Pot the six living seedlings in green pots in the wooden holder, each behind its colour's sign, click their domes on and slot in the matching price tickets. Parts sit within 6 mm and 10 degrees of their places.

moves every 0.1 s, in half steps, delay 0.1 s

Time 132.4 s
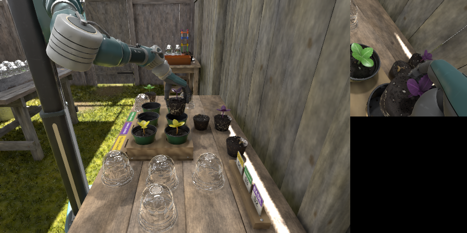C525 R501577451500600500591500542070t515507625i521591625m504591626r487587622l472589609e443508368

R498516500
R500546502
R500570502t500503500i500498500m500498500e495534512
R500572502t500499500i500499500m500499500e497532514
R498552502i500501500m500501500r500501500l500501500
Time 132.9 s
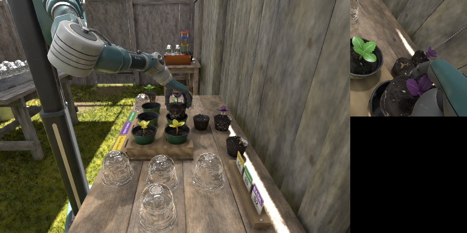C525 R502583451500600500591500542070t515507625i521591625m504591626r487587622l472589609e442513370

R496524502t500499500i500502500m500502500r500502500l500502500
R496504502t500498500i500503500m500503500r500503500l500502500
Rt500497500i500503500m500503500r500504500l500503499
Rt500490500i500506501m500509500r500510500l500509496
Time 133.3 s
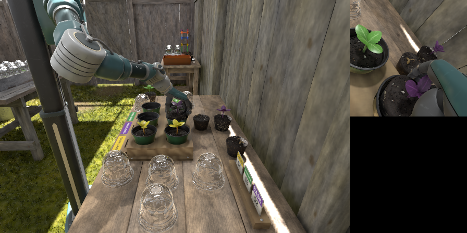C525 R502592451500600500591500542074t515504625i521594625m504593626r487589622l472591609e441516371

Ri500505500m500506500
Rm500503500
Rm500499500
hold
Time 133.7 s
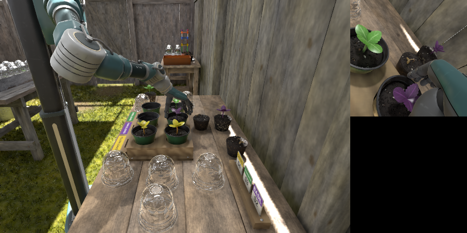C525 R502592451500600500591500542089t515494625i521597627m504600626r487599622l472598606e441516371

R498494500t500496499i500508498m500504500r500505500l500504498
R498466500
R504436502
R531422508502494498500
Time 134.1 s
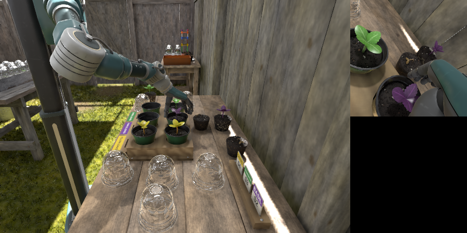C525 R502590451500600500591500542096t515491624i521601626m504603626r487603622l472601604e442515371

R561430513500488498500
R589454517500484500500
R601476519500482500500
R607496520500480500500
